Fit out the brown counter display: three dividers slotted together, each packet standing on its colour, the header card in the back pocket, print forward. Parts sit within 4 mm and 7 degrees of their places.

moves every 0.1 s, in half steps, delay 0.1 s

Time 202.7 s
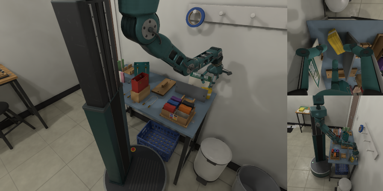C538 R615640464488599501409489460050t500467653i529517653m471517653e552583419

R505526496502506499500
R505536496502506499500
R501538498
R500534500
R500528500
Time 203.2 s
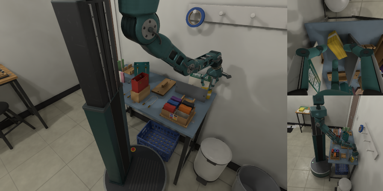C538 R616646464488599502408490463050t500467653i529517653m471517653e552582419

R500516500500500500500
hold
hold
Rt500505500i497498500m503498500
Rt500506500i495497500m505497500
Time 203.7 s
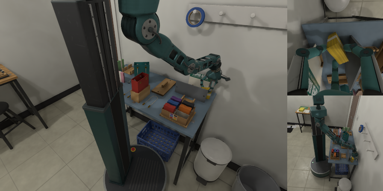C538 R616650464488599502408490463050t500467653i529517653m471516653e552582419

hold
Rt500504498i495497498m504497498
Rt500507497i491495496m508495496
Rt500507497i490494496m509495496
Ri490494496m507496497
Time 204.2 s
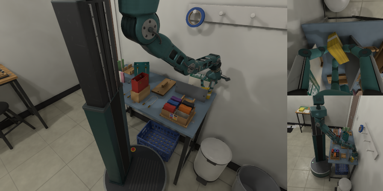C538 R616650464488599502408490463039t500474652i526515653m477513651e552582419

Rt500506498i489494496m507496497
hold
R500496500t500505498
R500478500499502496500i490494496m506497498
R498456501497502490500
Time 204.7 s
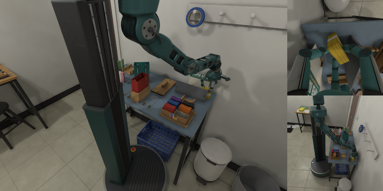C538 R616650464488599502408490463037t500475651i526515653m478512651e552582419

R496430501493506477500
R496410499489510464500
R492394494486516454500
R493388483486518452500
R494394466487518456500
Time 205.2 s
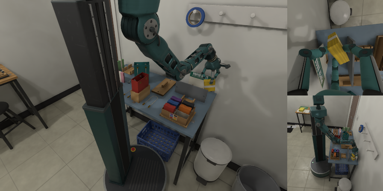C538 R615629463516599494405514471036t500476651i527515653m479512651e542590419

R498406446488518460500
R499424421490518466500m505498498
R500444402489518472500t500503499m505499499
R498466390490518480500m506499499
R497478386492516486500m506499498
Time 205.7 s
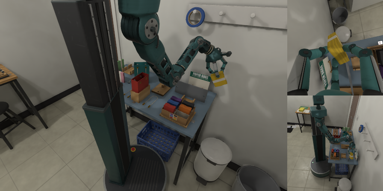C538 R615609444543588481410541484036t500476651i527515653m479512651e533598415

R495490385493516490500m506499498
R490500384493514492500m505499498
R482508384494514493500i490494497
R472514387494512493500
R461520393493512496500i491495497
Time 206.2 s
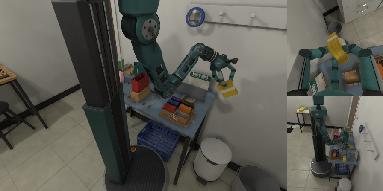C538 R613608414547583471412547493036t500476651i527515653m479512651e526606401

R453526399493510498500
R438532412494510502500
R424536427500508506500
R410540450508508514500
R400540472515506523500
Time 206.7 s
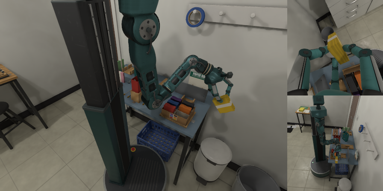C538 R597616391544583465411546498036t500476651i527516653m479512651e509612388

R397540498524504532500
R398538516533504540500
R405536533537504547500
R412532541538502549500
R425526543535502546500
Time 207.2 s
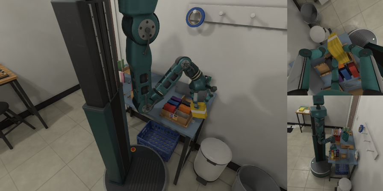C538 R571626394514598488402515510036t500476651i527516653m479512651e498613382

R439522541528502538500
R461520530518500526500
R480520518511500516500
R493514506
hold
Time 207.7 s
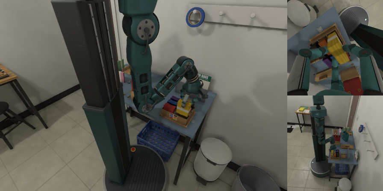C538 R559632402489599506401489511036t500476651i527516653m479512651e499613382

hold
hold
R502504501499500502500
R505514503497500505500
R503530503
R501544502
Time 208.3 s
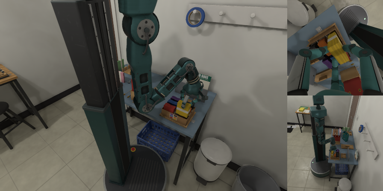C538 R559634402487599505401487511036t500476651i527516653m479512651e499613382

R498552499503500497500
R495552497507500494500
R495546497507500494500
R495536497
R499520498
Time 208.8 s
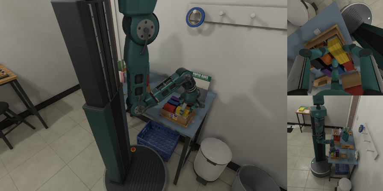C538 R559646402490599508401489510036t500476651i527516653m479512651e491613379

R500506500502500499500
hold
hold
R500504500
R500508500
